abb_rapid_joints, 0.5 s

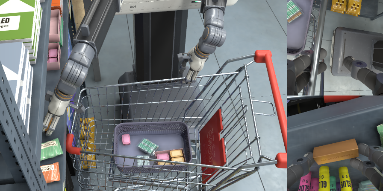R joints 20 86 222 -28 -79 -5, 648 -500 903, -3 -47 -88, 98 -18 6, 56, tips 0 -38 145, 12 39 147, -12 30 146. L joints -11 76 14 23 -83 12, 419 1 833, -18 -35 -92, -98 -4 21, 25, tips 0 21 145, 12 -21 147, -12 -20 146. Torso joints 654. Camera 1496 -273 1913, -67 7 -73, 12 99 -1
T_ROB_R: MoveAbsJ [19.5,86.0,221.6,-27.6,-78.8,-4.7], vmax, fine, tool0;
T_ROB_R: g_MoveTo 55.7;
T_ROB_R: Set_thumb [0.0,-38.0,145.4];
T_ROB_R: Set_index [11.5,39.4,146.7];
T_ROB_R: Set_middle [-11.5,30.1,145.8];
T_ROB_L: MoveAbsJ [-11.2,75.9,14.4,22.7,-83.3,11.8], vmax, fine, tool0;
T_ROB_L: g_MoveTo 24.8;
T_ROB_L: Set_thumb [0.0,21.4,145.5];
T_ROB_L: Set_index [11.5,-20.5,146.8];
T_ROB_L: Set_middle [-11.5,-20.5,146.3];
Set_torso [654.4];

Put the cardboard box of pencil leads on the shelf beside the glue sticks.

T_ROB_R: MoveAbsJ [19.2,85.9,220.5,-27.7,-78.8,-4.3], vmax, fine, tool0;
T_ROB_R: g_MoveTo 62.3;
T_ROB_R: Set_thumb [0.0,-42.4,145.3];
T_ROB_R: Set_index [11.5,43.5,146.6];
T_ROB_R: Set_middle [-11.5,34.0,145.8];
T_ROB_L: MoveAbsJ [-10.9,75.8,14.4,22.5,-83.3,12.0], vmax, fine, tool0;
T_ROB_L: g_MoveTo 26.5;
T_ROB_L: Set_thumb [0.0,21.6,145.5];
T_ROB_L: Set_index [11.5,-22.8,147.8];
T_ROB_L: Set_middle [-11.5,-20.6,146.3];
